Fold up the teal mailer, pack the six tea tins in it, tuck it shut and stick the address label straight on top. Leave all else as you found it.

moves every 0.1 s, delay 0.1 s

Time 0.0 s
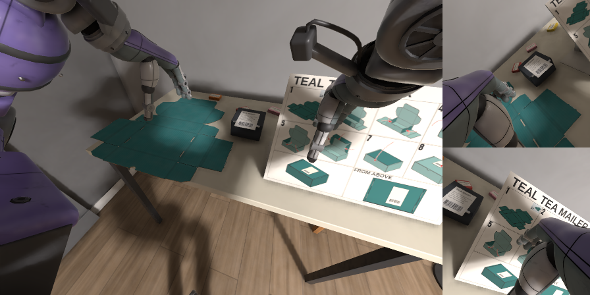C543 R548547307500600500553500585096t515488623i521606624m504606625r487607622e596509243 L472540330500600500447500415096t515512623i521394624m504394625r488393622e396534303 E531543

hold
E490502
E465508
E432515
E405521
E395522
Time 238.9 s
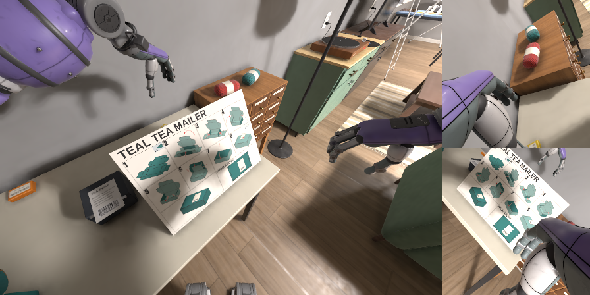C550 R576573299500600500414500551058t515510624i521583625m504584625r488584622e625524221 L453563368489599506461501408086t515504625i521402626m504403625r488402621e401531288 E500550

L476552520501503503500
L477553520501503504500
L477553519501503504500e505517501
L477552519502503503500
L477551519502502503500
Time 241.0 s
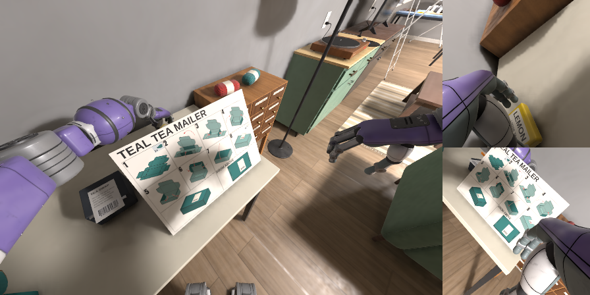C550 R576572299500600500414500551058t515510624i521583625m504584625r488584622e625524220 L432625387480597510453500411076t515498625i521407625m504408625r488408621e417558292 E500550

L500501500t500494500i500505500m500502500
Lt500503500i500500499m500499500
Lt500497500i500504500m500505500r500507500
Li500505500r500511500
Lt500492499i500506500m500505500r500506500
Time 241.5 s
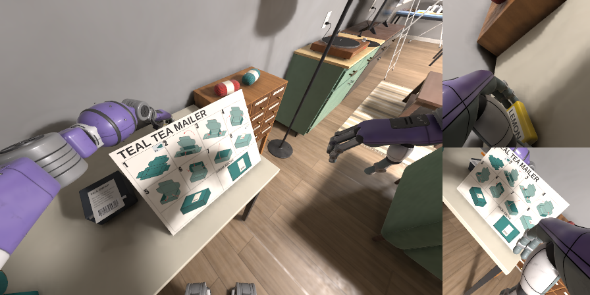C550 R576572299500600500414500551058t515510624i521583625m504584625r488584622e625524220 L432627387480597510454500411068t515494625i521411625m504412625r488411621e417559292 E500550

Lt500497499i500505500m500505500r500505500
Lt500502500i500501500m500505500r500500501
Lt500497500i500503500m500501500
Lt500488500i500505500m500501500r500501500
Lt501479499i500509500m500502500r500502500
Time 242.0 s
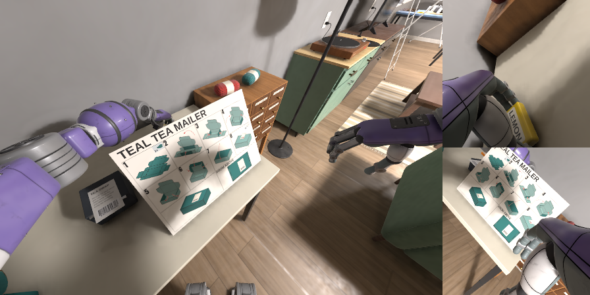C550 R576572299500600500414500551058t515510624i521583625m504584625r488584622e625524220 L432627387480597510453500411064t515494624i521416625m504416625r488416622e417559292 E500550

Li500510500
Lt500481498i500512499m500506499r500503500
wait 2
R499485511t500495500i500506500m500505500r500505500 L501483499500501500500e490489499
R499471522t500494500m500506500r500506500 L503465497500502500500
R498463528r500505500 L509453489500505500500
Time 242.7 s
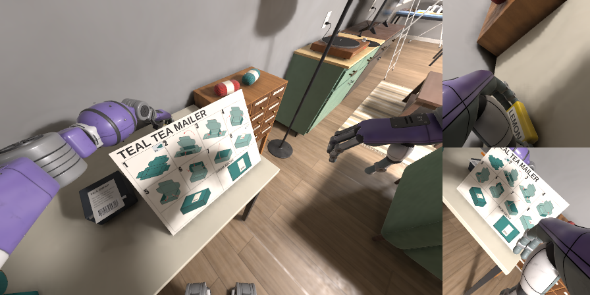C550 R576571300500600500414500552060t515509624i521584625m504584625r487585622e625525222 L433625387480597510453500412061t515492624i521416625m504416625r488416622e416558292 E500550

R498464528 L518454479499510500500
R498463528 L522453474500512500500
R498466525 L523453472500513500500
R499479516 L523454472499513499500e480480489
L523453473499513499500e485479492
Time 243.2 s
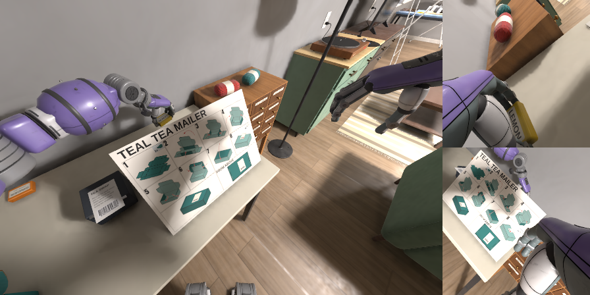C550 R576552314500600500414500551070t515504624i521589625m504589625r487590622e624530241 L441601377481597514439500420061t515492624i521416625m504416625r488416622e402548286 E500550

L524452472499513500500
L524453472499513500500
L524453472499513500500
L523453473499513499500
L523454473499513499500
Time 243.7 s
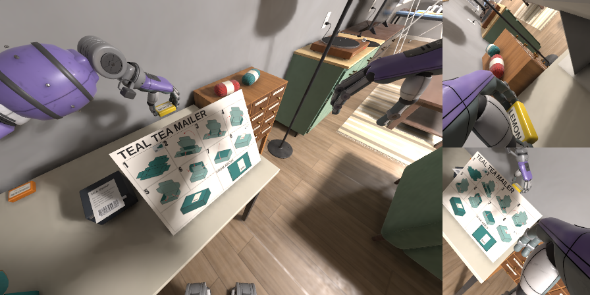C550 R576550316500600500414500551070t515504624i521589625m504589625r487590622e624530244 L453577363485597518423500436061t515492624i521416625m504416625r488416622e396539282 E500550

L524454472499513500500e499481501
L524454472500513500500e501479503
L523453473500513500500
L523452473499514499500
L523455474499513499500
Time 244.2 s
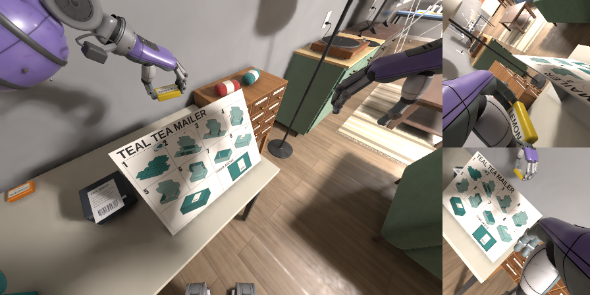C550 R576550316500600500414500551070t515504624i521589625m504589625r487590622e624530244 L464553348489597521411500455061t515492624i521416625m504416625r488416622e396529283 E500550

L515472483499508500500
hold
hold
hold
hold
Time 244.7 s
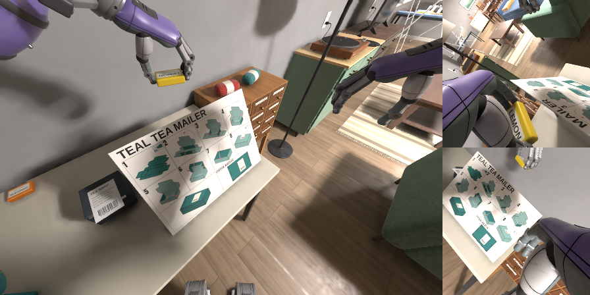C550 R576550316500600500414500551070t515504624i521589625m504589625r487590622e624530244 L471541341492597521406500466061t515492624i521416625m504416625r488416622e398524285 E500550

B500501501
B498503507
B495508519
L499499499 B492513534
B489519547
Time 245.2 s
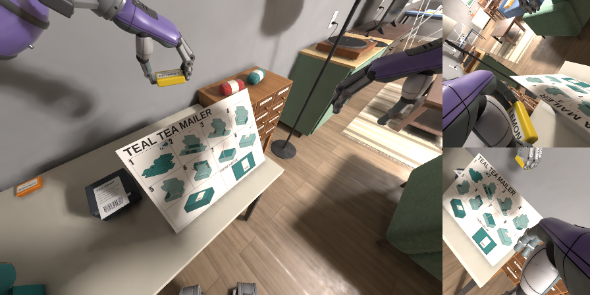C550 R576550316500600500414500551070t515504624i521589625m504589625r487590622e623530243 L470541341492597521406499466061t515492624i521416625m504416625r488416622e397524285 E500550

B486523558
L499500500 B484527567
B483529573
B481531577
B481531578
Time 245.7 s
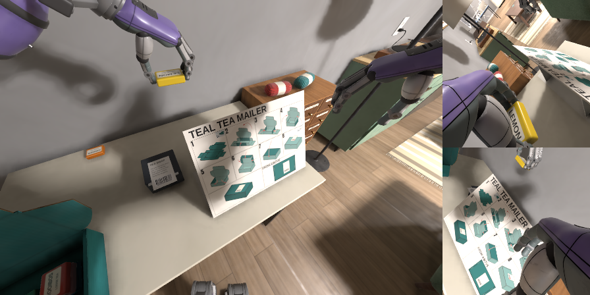C550 R576550316500600500414500551070t515504624i521589625m504589625r487590622e626530241 L471541341492597521406500466061t515492624i521416625m504416625r488416622e402524288 E500550

R499499499 B481530575
B483528571
B484525564
R501500500 B487521553
B490517543
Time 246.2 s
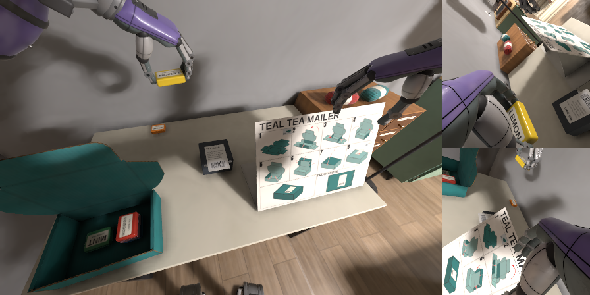C550 R576549316500600500414500551070t515504624i521589625m504589625r487590622e626530242 L471541341493597521406500466061t515492624i521416625m504416625r488416622e401524288 E500550

B494511529
B497506514
B499504508
B501506514
B502513529
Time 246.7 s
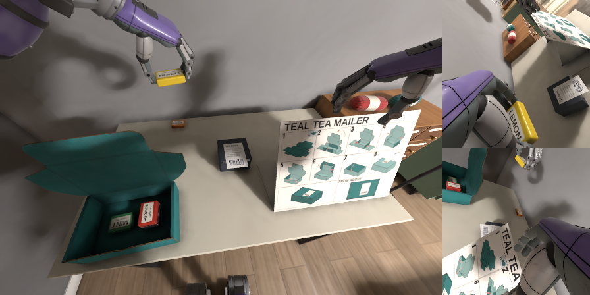C550 R576550316500600500414500551070t515504624i521589625m504589625r487590622e624530243 L471541341492597521406500466061t515492624i521416625m504416625r488416622e398524285 E500550

B502520544
B501527556
B501531564
B501534572
B501535578
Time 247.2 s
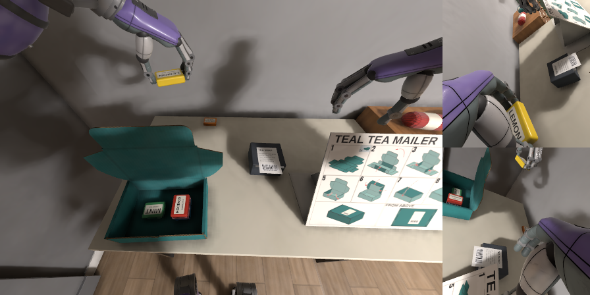C550 R576550316500600500414500551070t515504624i521589625m504589625r487590622e626530240 L471541341492597521406500466061t515492624i521416625m504416625r488416622e402524287 E500550

B501536579
B502535576
B502534574
B501531567
B501527558
